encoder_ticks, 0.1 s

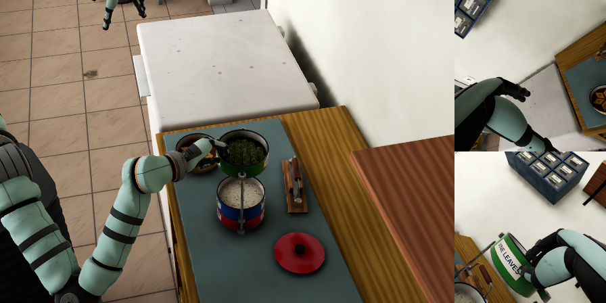R joints 5 53 35 130 66 -70 36, 473 -434 243, 66 -4 -75, 75 0 66, 0, tips 15 36 102, 18 49 103, 2 48 103. L joints 147 35 -89 79 136 -102 106, 459 -67 426, 0 0 -100, -100 0 0, 81, tips 13 10 103, 18 -89 104, 3 -90 105. Torso joints 228. Base. Camera -45 -1180 1141, 42 58 -69, 81 -59 0
2105,2647,2441,3524,2797,1255,2461,0,15,36,102,18,49,103,2,48,103,3720,2441,1032,2943,3600,882,3257,81,13,10,103,18,-89,104,3,-90,105,228,0,0,2048

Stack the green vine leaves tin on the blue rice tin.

2088,2607,2429,3528,2762,1289,2428,0,16,52,94,17,41,100,4,40,98,3720,2441,1032,2944,3600,882,3257,81,13,10,103,18,-89,104,3,-90,105,228,0,0,2048
